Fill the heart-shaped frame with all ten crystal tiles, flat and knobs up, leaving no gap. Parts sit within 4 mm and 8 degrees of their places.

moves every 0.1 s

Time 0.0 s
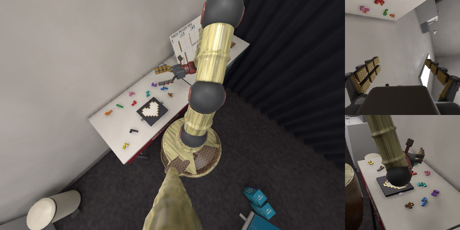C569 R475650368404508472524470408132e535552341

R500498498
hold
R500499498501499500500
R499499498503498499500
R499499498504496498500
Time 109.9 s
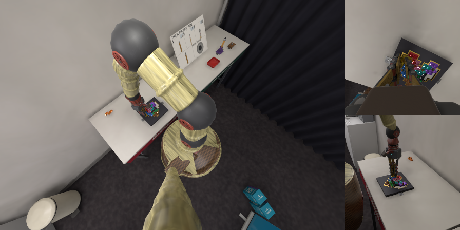C569 R443715337500600500529499596011e480552310

R501499500
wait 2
R501499500500500500510
R501499500500500500506
hold
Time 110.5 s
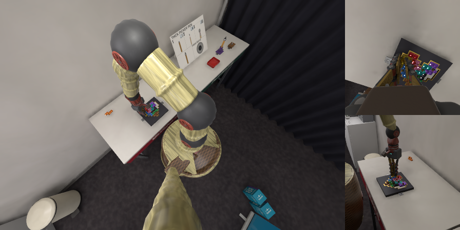C569 R443715337500600501529499596012e480552310

Re495498506
hold
hold
R502496499
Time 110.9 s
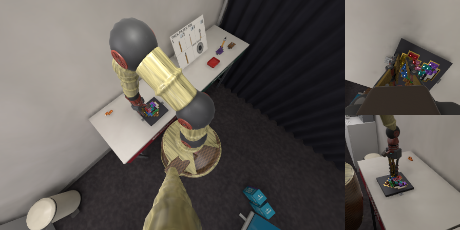C569 R443715337500600501529499596017e480551310

R502492499
R500488500
R498485500
R492485500499499501500
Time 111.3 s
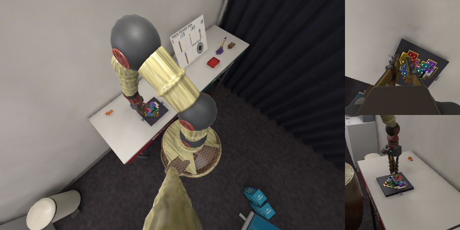C569 R442710337500600500529499596017e482549308

R484487500499498500500
R472490501500497500500
R462495501500495500500
R455498500500494500500
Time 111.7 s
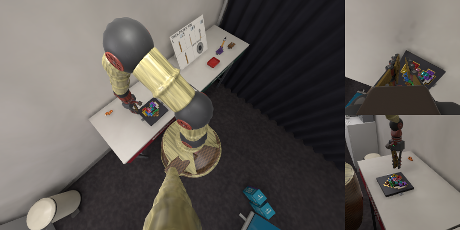C569 R428708337500600500523500597017e478549307

R452499501500494500500
R452498501500494501500
R452497501500494501500
R452498500500494501500
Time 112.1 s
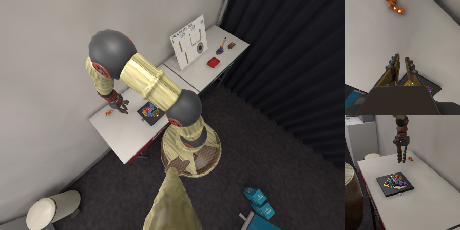C569 R407707337501600500514499599017e467555307

R451498501500494501500
R451498501500494501500
R451498501500495502500
R452500500500495502500
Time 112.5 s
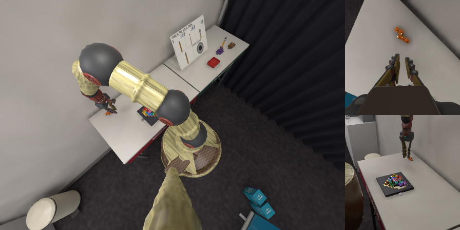C569 R385708338501600500506500600017e456563307

R454501500500494501500
R460504500500495501500
R469507501500496501500
R480507500
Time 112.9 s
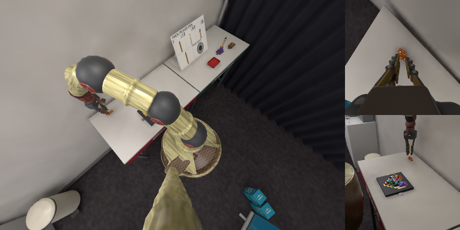C569 R369711338501600500498500600017e446573308

R490504500500499501500
R497501500
hold
hold
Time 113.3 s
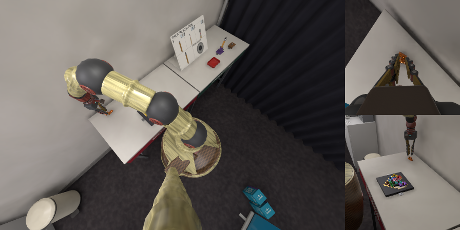C569 R367712338501600500498500600017e444576308

R501498500500500501500
hold
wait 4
R505501500500499500507
R509505499
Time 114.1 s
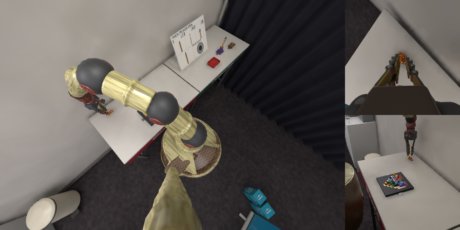C569 R368713338500600500497500600017e444576308

R510508499500499500500
R508509499
R505508499
R503506499
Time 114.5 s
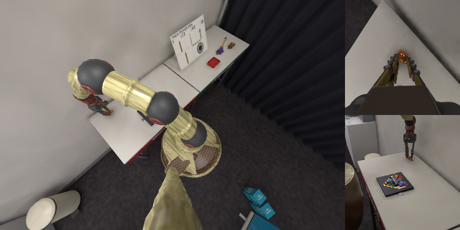C569 R370717337500600500497500600024e444577308

R501502500
hold
hold
R501498500500500500476
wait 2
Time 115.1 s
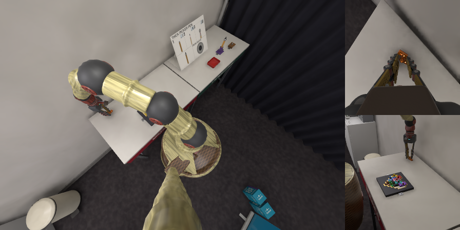C569 R370718337501600500497500600024e443578308

hold
hold
hold
hold
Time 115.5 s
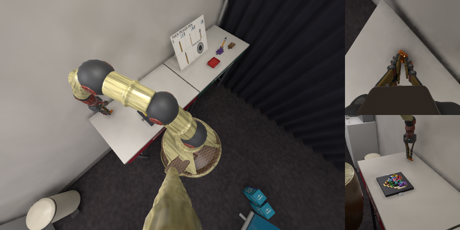C569 R370718337500600500497500600010e443578308

hold
hold
R502494500
R502489500
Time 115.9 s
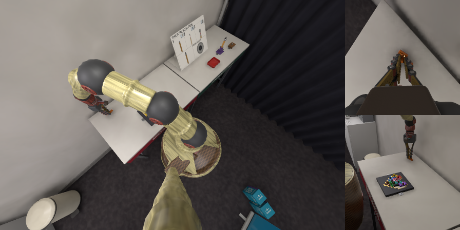C569 R370717337500600500497500600009e444577308

R501482500
R502480499
R502486499
R501494500
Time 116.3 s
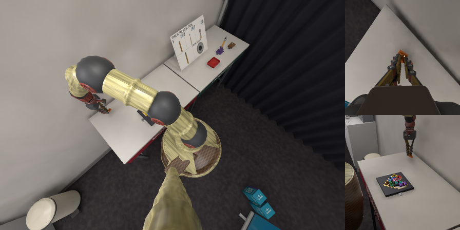C569 R370711337500600500497500600009e446573308

hold
hold
R504494500500499501500
R508489500500498501500
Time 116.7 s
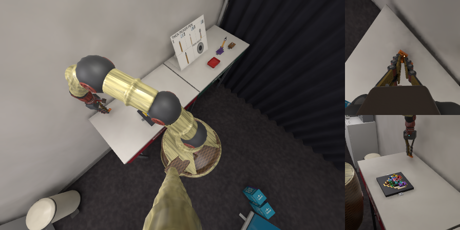C569 R371710337500600500495500600009e447573307

R516486502500495500500
R524486504500491500500
R535491507500486500500
R544495509500483500500
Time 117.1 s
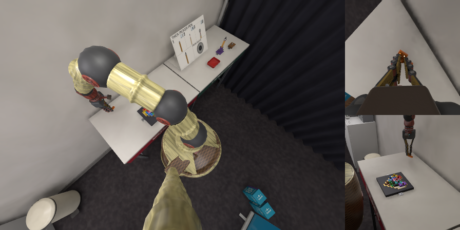C569 R383706340499600500479499598009e453566308

R550498509499481499500
R551498509500480499500
R552499509500480499500
R552499509500480499500
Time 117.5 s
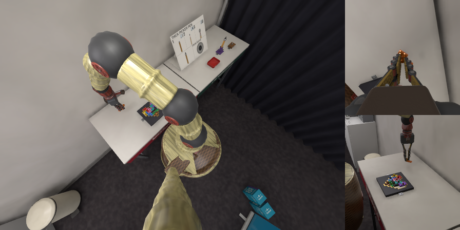C569 R404706344499600500451500587009e464558310

R552498510500480499500
R552498510500480499500
R552498510500480499500
R553499509501480499500
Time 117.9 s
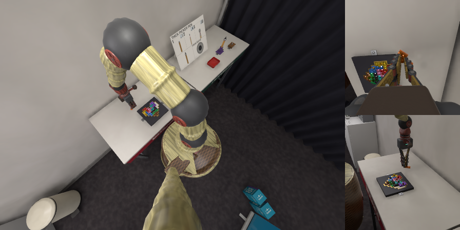C569 R426706348500600500427500569009e475552312

R552499509501480500500
R552498509500480500500
R553498510500479499500
R552499510500479499500
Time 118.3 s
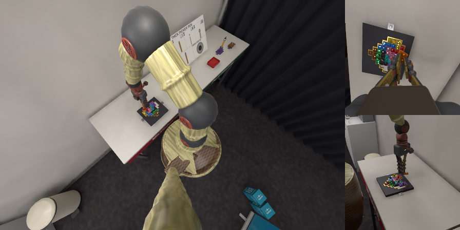C569 R448706352499600500410499543009e487548313

R550499509500481499500
R547499509501482499500
R539500507501485499500
R529501505501489499500
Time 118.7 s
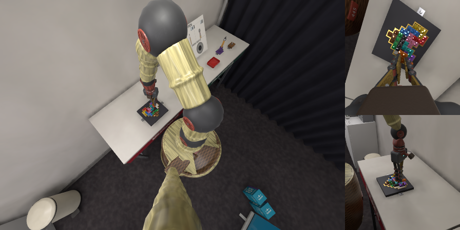C569 R466706355499600500402499520009e496545314

R517504503500493499500
R508507502500497499500
R503509501
R501509500
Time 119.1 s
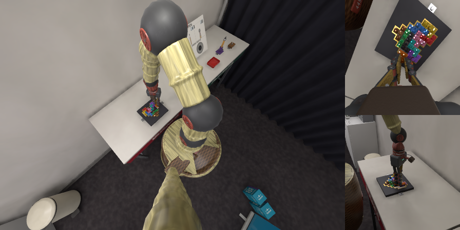C569 R469710356500600500401500515009e497547317

R501506500
R501504500
hold
hold
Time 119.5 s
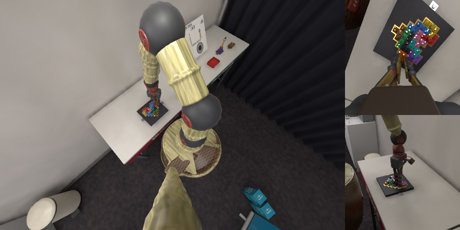C569 R469712356500600500401500515009e496549319

hold
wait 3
R500500499500499500500
hold
R501501499
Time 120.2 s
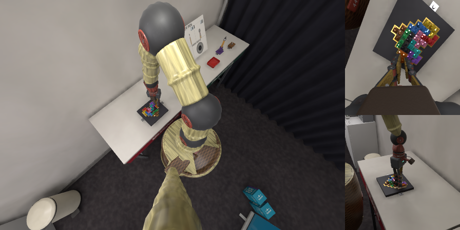C569 R469712356500600500401500514009e496549319

R501502499
R501503499
R501503499
R501503500
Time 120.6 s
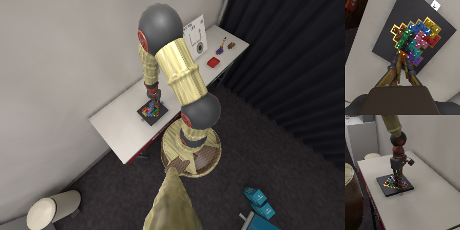C569 R469714356500600500401500514009e495550320

R501502500
R501501500
R501500500
hold
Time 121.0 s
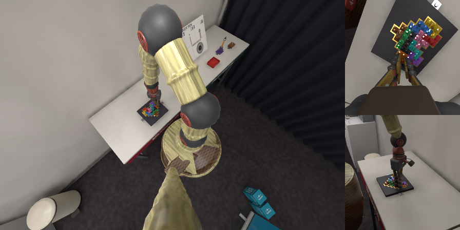C569 R469715356500600500401500514009e494551321

hold
R501499500500500500510
R501499500500500500508
hold
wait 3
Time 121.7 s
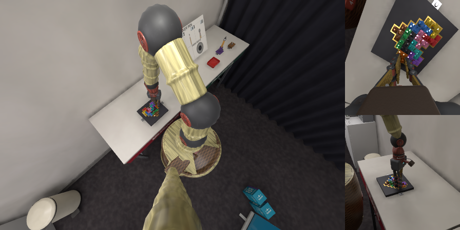C569 R469715356500600500401500514015e494551321

hold
hold
R501497499
R501493499
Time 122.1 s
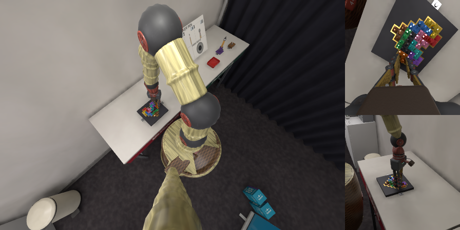C569 R469715356500600500401500514017e494551320

R501487500
R501483500
R501482499
R501483499
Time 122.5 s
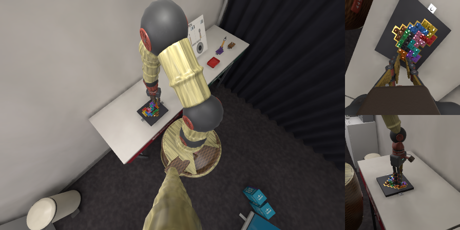C569 R469708356500600500401500514017e497547317

R501487500
R501493500
hold
hold
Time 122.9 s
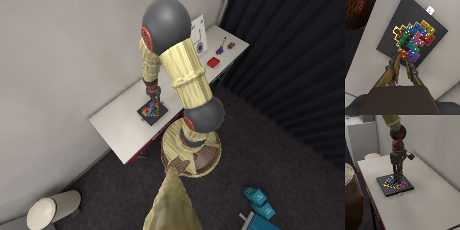C569 R469706356500600500401500514017e499545315

hold
hold
R500497500501500501540
R499494502502500502540
R497487505504500503540
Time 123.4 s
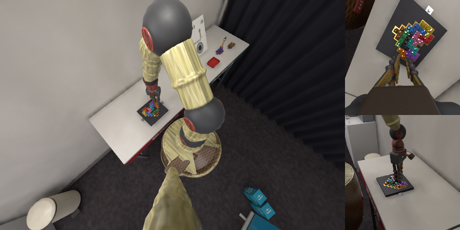C569 R469705356499600501401499514017e499544314

R495480509506500505540
R492472513509500507540
R490468515511500507540
R489466516512500508540
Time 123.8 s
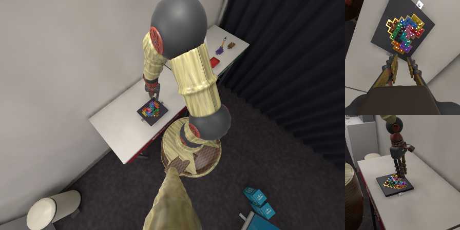C569 R465695362490599514402488514034e506539305

R489467517511500508540
R491472515509500507540
R492477512508500506540
R496485507505500504540
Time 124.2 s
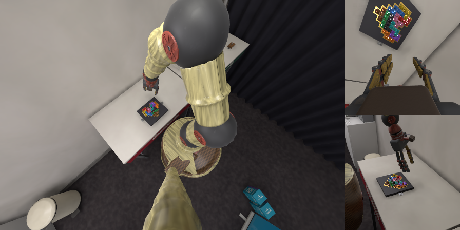C569 R460683368480594528404476511069e512535296

R499491503503500502540
R500496501501500501540
R500498500500500500540
R501499500500500500536
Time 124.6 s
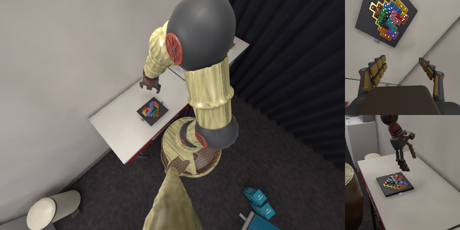C569 R460681369478593530404474510105e513535295

hold
hold
hold
hold
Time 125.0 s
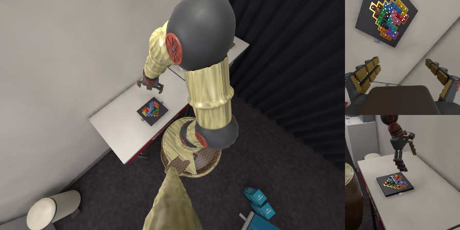C569 R460681369478593530404474510132e513535295

hold
hold
hold
hold
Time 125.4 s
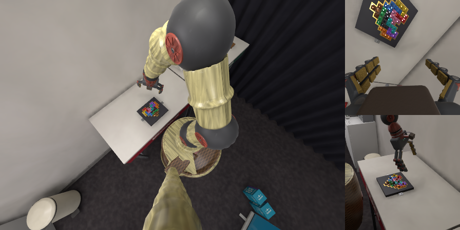C569 R460681369478593530404474510132e513535295

hold
hold
hold
hold
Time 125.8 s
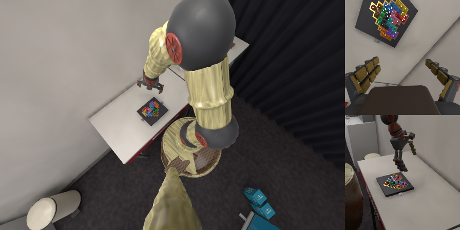C569 R460681369478593530404474510132e513535295

done
